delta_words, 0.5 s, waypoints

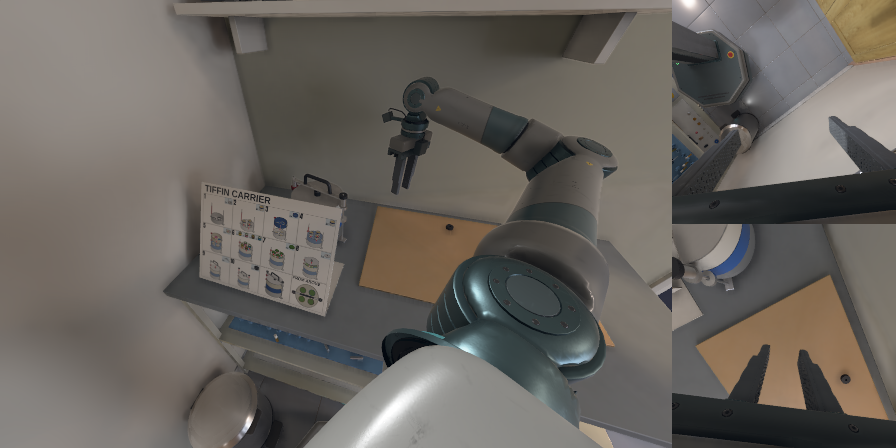R 206 384 613, 0 100 -1, 78 0 62, 41. L -498 266 -368, 0 100 0, -71 0 -70, 128. Base. Head -45 41. Camera 1459, 0 66 75, 100 0 0

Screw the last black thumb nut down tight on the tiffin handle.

R right 201 down 39 away 26 ccw 37 L right 1 tipaway 0 B500500500
